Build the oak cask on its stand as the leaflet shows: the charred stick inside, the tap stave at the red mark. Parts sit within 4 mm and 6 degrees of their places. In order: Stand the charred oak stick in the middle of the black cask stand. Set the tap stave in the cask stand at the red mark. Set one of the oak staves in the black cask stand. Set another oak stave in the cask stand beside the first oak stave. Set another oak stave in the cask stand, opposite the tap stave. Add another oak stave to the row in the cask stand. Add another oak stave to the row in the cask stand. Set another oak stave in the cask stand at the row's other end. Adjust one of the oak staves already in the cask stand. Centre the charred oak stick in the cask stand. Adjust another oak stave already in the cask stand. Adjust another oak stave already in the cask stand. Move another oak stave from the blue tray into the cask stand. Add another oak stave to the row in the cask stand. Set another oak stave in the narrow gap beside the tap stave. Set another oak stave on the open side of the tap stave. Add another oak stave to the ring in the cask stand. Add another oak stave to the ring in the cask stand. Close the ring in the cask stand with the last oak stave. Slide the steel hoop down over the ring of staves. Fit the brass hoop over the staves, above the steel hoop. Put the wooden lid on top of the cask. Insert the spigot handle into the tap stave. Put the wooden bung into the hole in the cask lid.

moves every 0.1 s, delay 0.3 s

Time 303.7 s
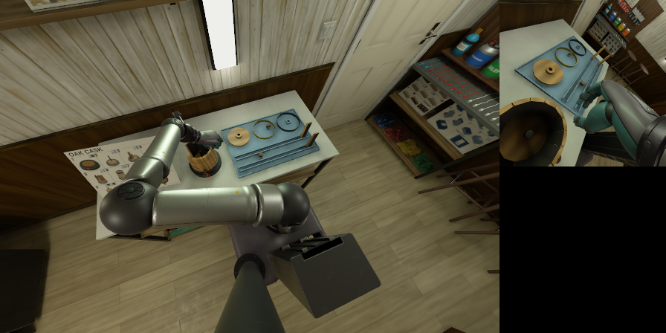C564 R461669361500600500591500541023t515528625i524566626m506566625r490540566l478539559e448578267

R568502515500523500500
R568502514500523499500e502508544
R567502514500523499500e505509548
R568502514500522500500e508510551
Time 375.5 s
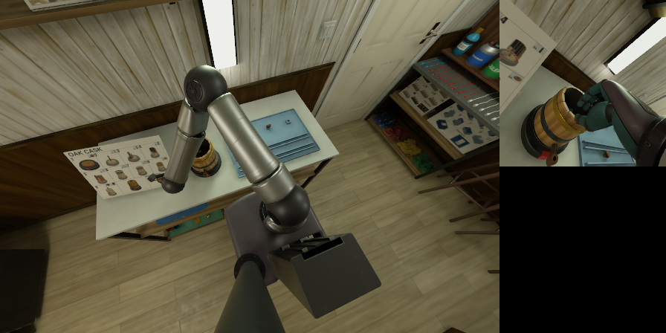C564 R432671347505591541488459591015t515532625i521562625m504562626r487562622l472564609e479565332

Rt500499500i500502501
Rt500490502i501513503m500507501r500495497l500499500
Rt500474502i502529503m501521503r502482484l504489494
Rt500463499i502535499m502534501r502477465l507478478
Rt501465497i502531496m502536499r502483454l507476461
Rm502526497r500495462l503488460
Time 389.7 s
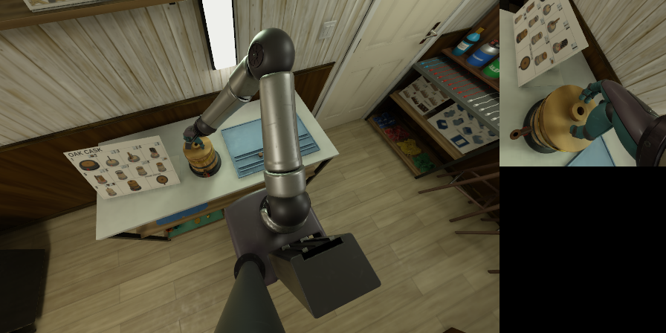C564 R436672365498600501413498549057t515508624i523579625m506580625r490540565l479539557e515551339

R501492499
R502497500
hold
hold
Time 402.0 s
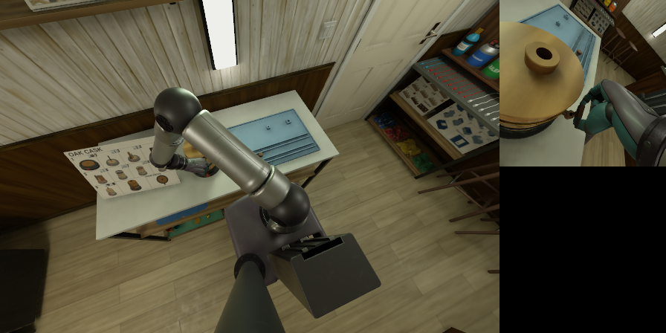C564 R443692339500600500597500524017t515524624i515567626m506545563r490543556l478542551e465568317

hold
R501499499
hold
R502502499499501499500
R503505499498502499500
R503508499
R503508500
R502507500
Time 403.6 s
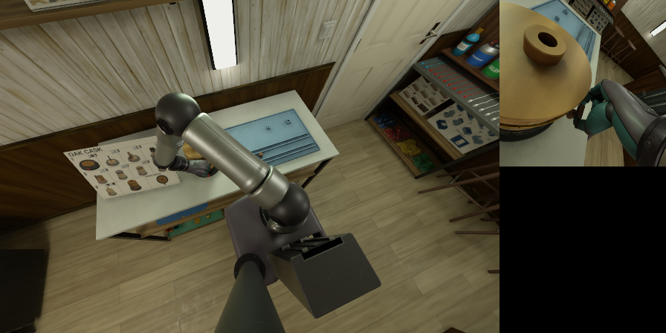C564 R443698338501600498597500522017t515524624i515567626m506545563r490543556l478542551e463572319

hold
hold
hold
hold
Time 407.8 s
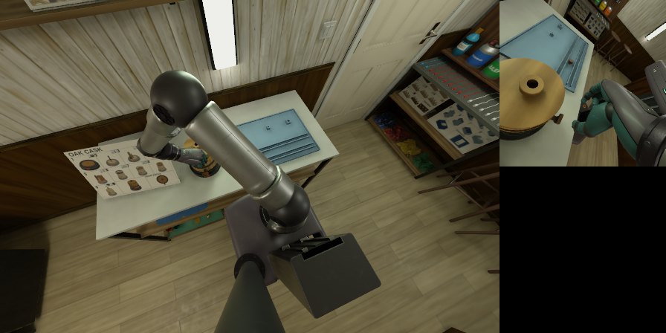C564 R444672339501600498597499523027t515518624i515576626m507543574r490540566l479539559e472554311

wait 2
Rt500497500i501504500m499500504
Rt500488501i501514501m499504521
Rt500477500i504521500m498527543
Rt500474499i505525498m499551546
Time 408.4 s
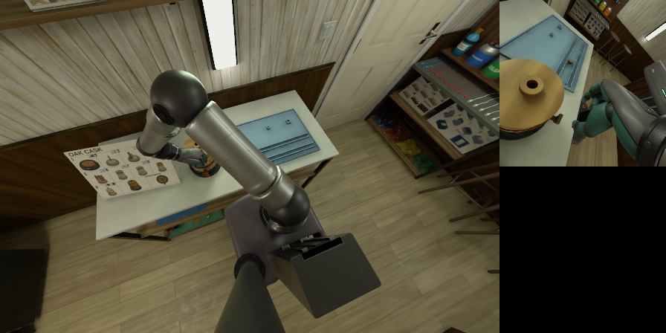C564 R444671339502600498597499523027t515518624i515576626m506543574r490540566l479539559e472554311

Rt501480497i506518497m500553529
Rt500490498i506510498m502540509
Rm502520500
Rt500499500i502500500
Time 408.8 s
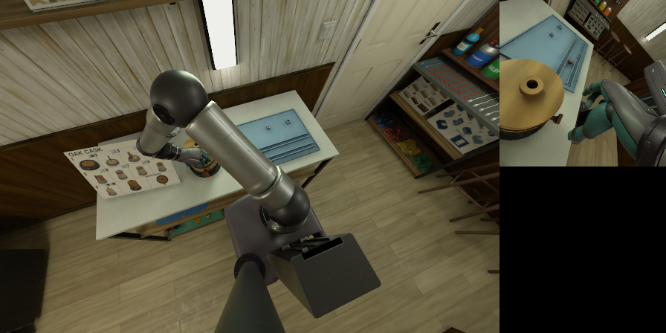C564 R444671339502600498597499523080t515494624i519600626m504577623r490540566l479539559e472554311

hold
R503499500t500508502i500496502m500495500
R509496503t500512501i500485501m500488500
R517492507500499500500t500512501m500488500
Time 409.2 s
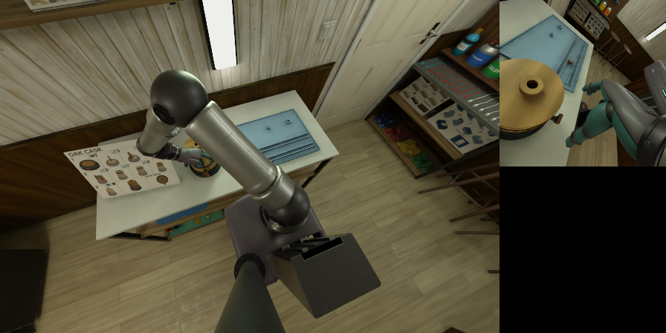C564 R444671339502600498597499523096t515488623i524606624m506606625r490540566l479539559e472554311

R530487512500497501500t500511500m500488500
R542485517500496501500t500511500i500491499m500488500
R553487522500494501500t500512500i500489500m500488500e531476503
R559492525500494500500t500512500i500488500m500488500e531479505
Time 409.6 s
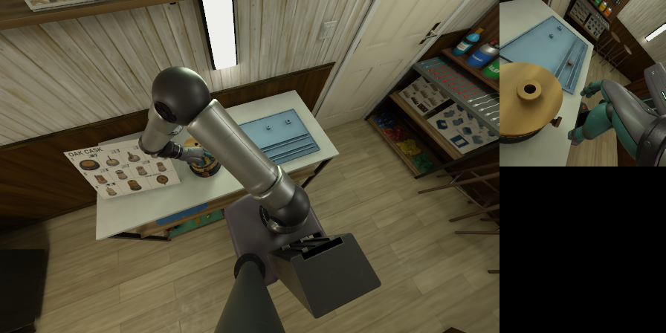C564 R447670340502600498597499524078t515500624i524591626m506595625r490540566l479539559e473552311

R562501527501494500500t500511500i500493500m500489500e527485507
R563510527501494500500t500503500i500495500m500495500
R562519525501493500500t500502500i500496500m500496500
R560525525500494500500t500498500i500499500m500499500
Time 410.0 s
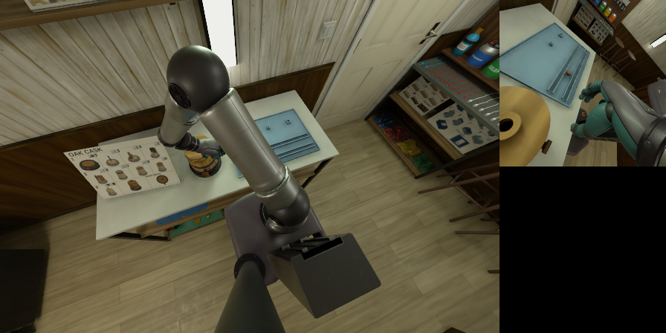C564 R464666348501600498595500530052t515513625i524579625m506580625r490540566l479539559e483545312

R559528524500494500500t500504499i500498499m500497499r500500499l500500499
R559530524500494500500t500503500i500499500m500499500r499500500l500500501e505512523
R559530524501494500500t500504500i500498500m500498500l500501500
R559530524501494501500t500501500i500500501m500500501r500500501l500500501
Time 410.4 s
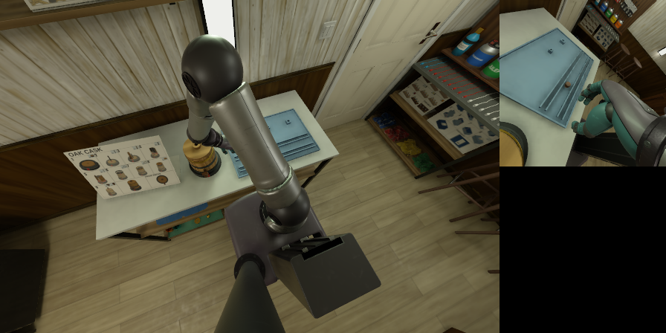C564 R484673357500600499593500537045t515516625i524575625m506575625r490540566l479539559e489543315

R559529524501494501500
R558530524501494501500m500501500e498525527
R556532523501494500500
R551534521501495500500
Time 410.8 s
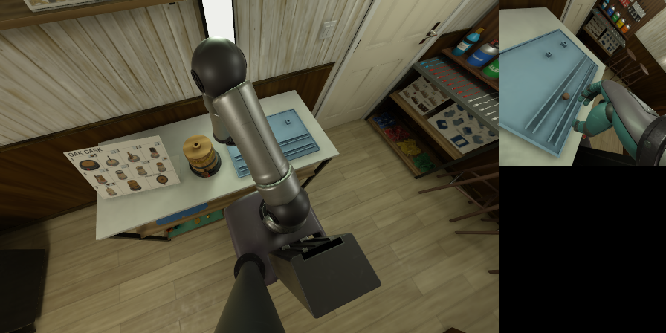C564 R504683365500600499590500543039t515520624i524574626m506574626r490540566l479539560e490547323

R538536515
R524537510501498500500
R512532505e481537514
R505525501e486528509
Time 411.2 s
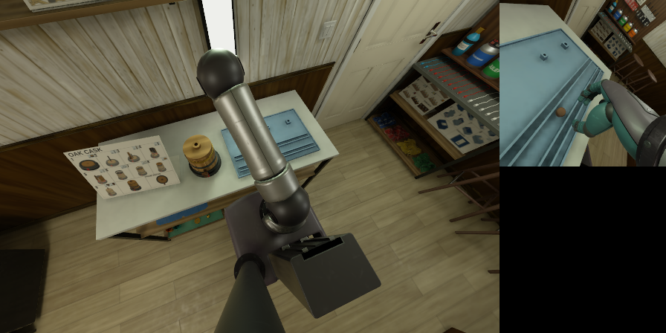C564 R521694373500600499587501549040t515519624i524575626m506575625r490540566l479539560e488557332

R502514500e493516505
R501507499500500500500e496508502
hold
hold
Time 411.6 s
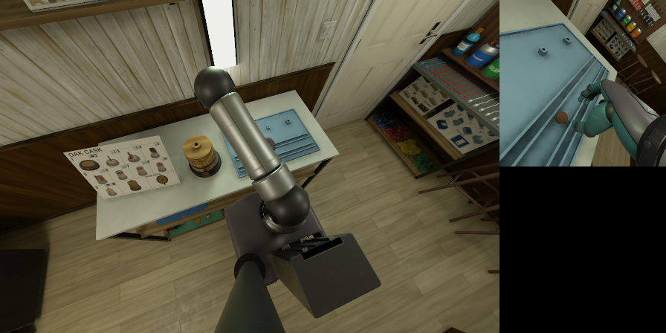C564 R526705375500600500586501550040t515519624i524575626m506575625r490540566l479539560e482570338

hold
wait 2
R494499501
R488498502
R484498503
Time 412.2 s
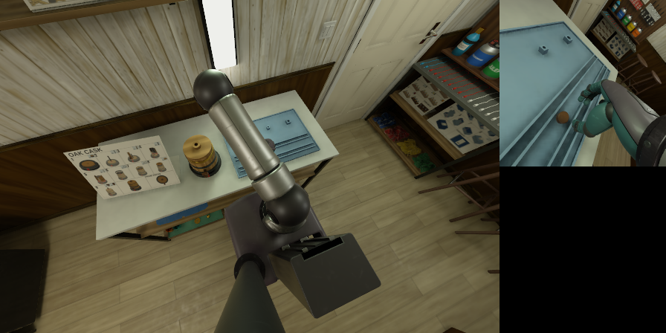C564 R526706375500600500586500550040t515519624i524575626m506575625r490540566l479539560e481572338

R486498502
R491499501
hold
hold
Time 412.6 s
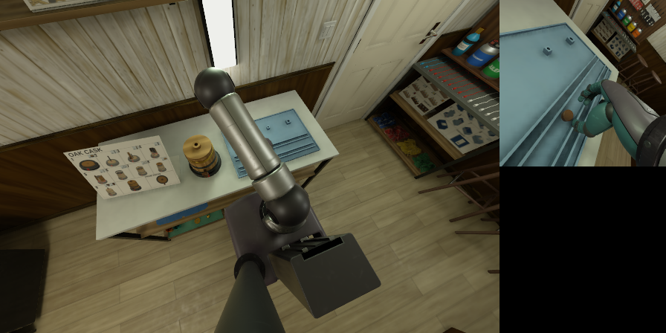C564 R522706376500600500586500550040t515519624i524575626m506575625r490540566l479539560e482571338

hold
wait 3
R501507500501500500500
R501515500
R501524500
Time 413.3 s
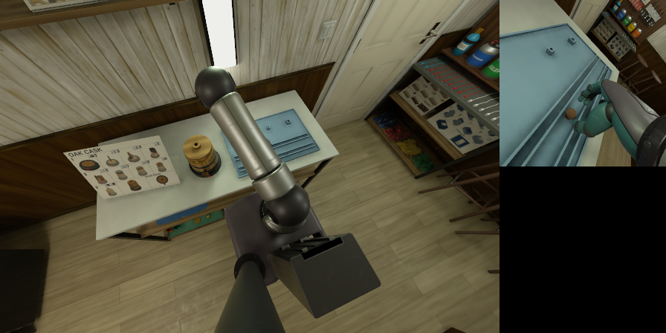C564 R520706376500600500586500550040t515519624i524575626m506575625r490540566l479539560e482570338

R502527500
R501525500e491526506
R501519499e495520505
R501511499
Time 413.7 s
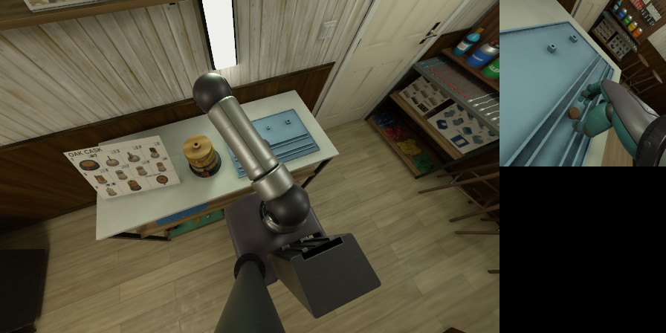C564 R520711377500600500586500550040t515519624i524575626m506575625r490540566l479539560e480575339

hold
hold
Rt500504500i500494500m500495500
hold
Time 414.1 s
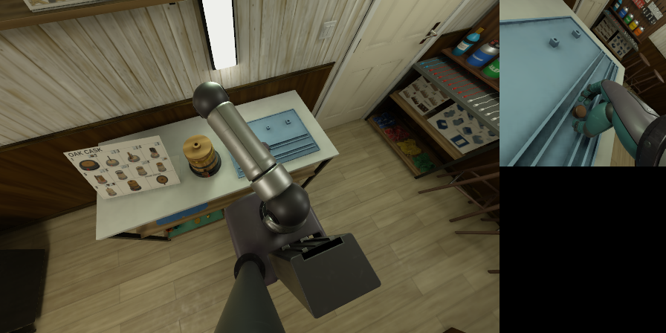C564 R520717377500600501586500550040t515519624i524574626m506575625r490540566l479539560e477582340

Rt500504500m500495500
Rt500504500i500493499m500495500
Ri500493499m500495500
Rt500503500i500493499m500495500
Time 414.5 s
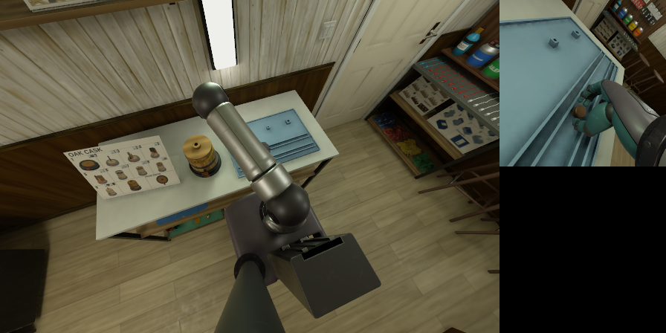C564 R520717377500600501586499550034t515522624i524572626m506570625r490540566l479539560e477582340

Rt500503500i500495500m500495500
R502499499500500500500t500504500i500496500m500495500
Rt500499500i500496500m500499499
Rt500502500i499499500m500498499
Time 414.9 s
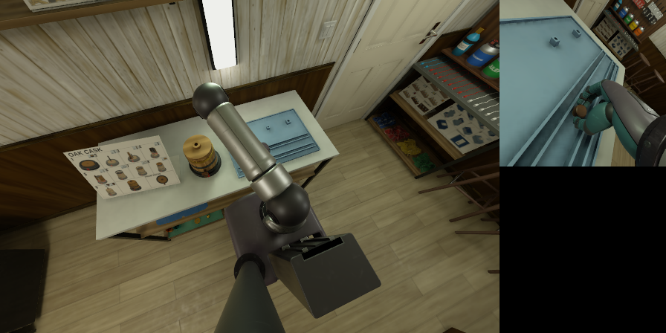C564 R520717377500600501586500550025t515526624i524565625m506565626r490540566l479539560e477583340

Rt500507498i499498499m500497498r500500498l500500498
Rt501513497i499497499m500495498r500500497l501500497
Rt501512497
Ri499496499r500500497l501501497
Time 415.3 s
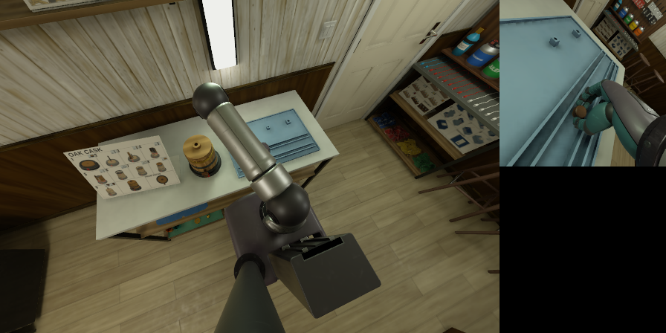C564 R520717377500600501586500550023t515525625i524563625m506563625r490540566l479539560e477583340

Ri499495499r500500497
Rm500494498l501500497
Rr500500497l500500498
hold
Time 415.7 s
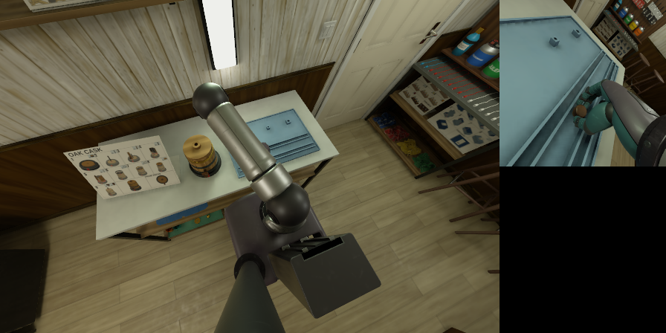C564 R520717377500600501586500550021t515527624i524563625m506563625r490540563l479539556e477583340

Rt500510498r500501497l500500498
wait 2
R500491500r499501498l500501499
R500483499
R500473499
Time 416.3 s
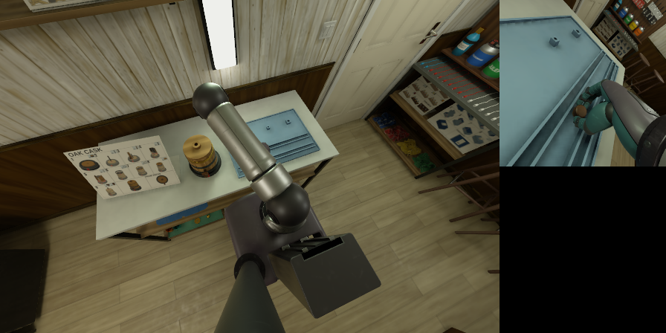C564 R520717377500600501586500550021t515527624i524563626m507563625r490541558l479539553e477583340

R499467498
R491460498r500501499l500501499
R481455497
R468455495e522453482
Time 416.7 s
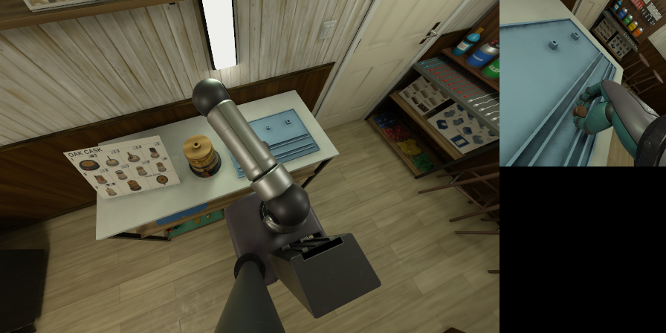C564 R520713377500600501586500550021t515527624i524563626m507563625r490542557l479540552e478578339

R458457493e519458480
R452459492e515464479
R450459492e511469478
R449460492
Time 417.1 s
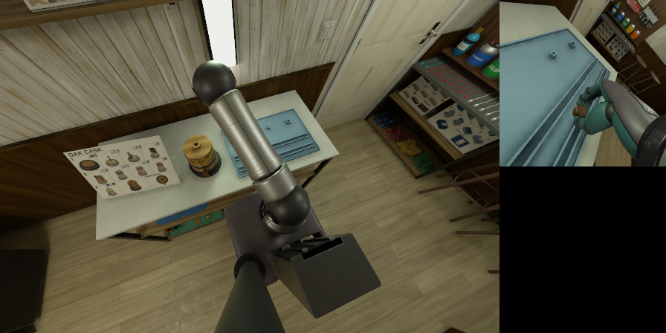C564 R514699376500600501586499550021t515527624i524563626m507563625r490542556l478541551e484563334

R450460492
R450460493
R450460493
R449460492
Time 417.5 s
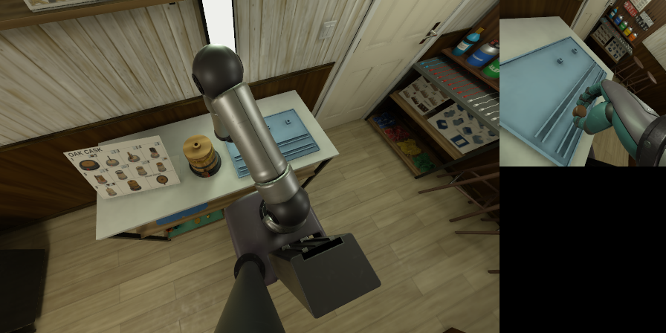C564 R497685374500600501586499550021t515527624i524563626m507563625r490543556l478541551e488551327

R449460492
R449460492t501510498m499495499r500501500e500492488
R449462492
R446468492
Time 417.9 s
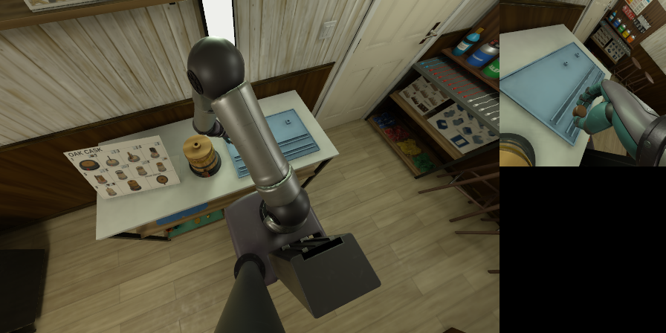C564 R480671371500600501586499550021t515527624i524563626m507563625r490543556l478541551e489545319

R443476492
R442488491499499500500
R444498491
R452506492
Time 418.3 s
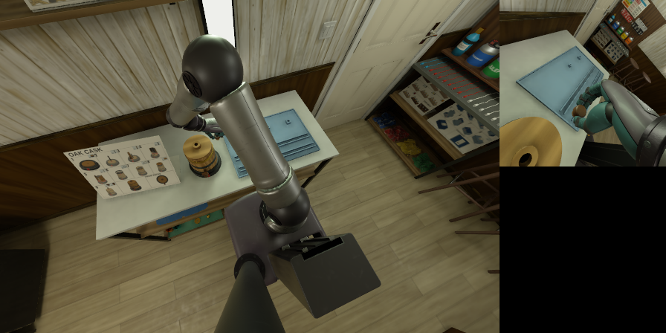C564 R462659369500600501586499550021t515527624i524563626m506563626r490543556l478541551e488543315

R462510494
R476513496
R488513498
R496509499
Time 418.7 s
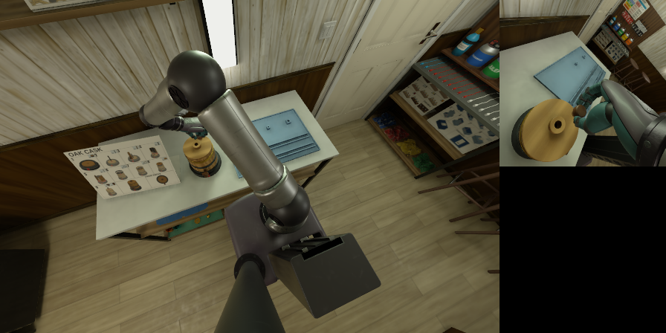C564 R443656366501600500586499551021t515527624i524563626m506563626r490543556l478541551e480549315

hold
hold
hold
hold
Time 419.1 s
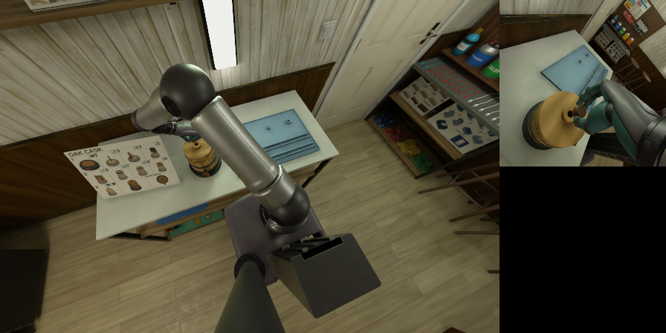C564 R436661365501600500586500551021t515527624i524563626m506563626r490543556l478541551e475554316

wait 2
R503504500e500503504
R505508500501500500500e499505505
R505510500
R503509500
R502507500
